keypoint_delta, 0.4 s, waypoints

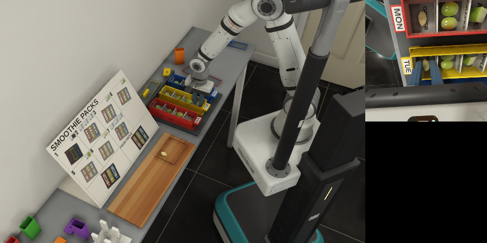R 65 1098 1068, 0 100 0, -91 0 42, 15. Base. Camera 2003, 0 75 66, 100 0 0

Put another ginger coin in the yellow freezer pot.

R500524500503500499495500502 B500500500
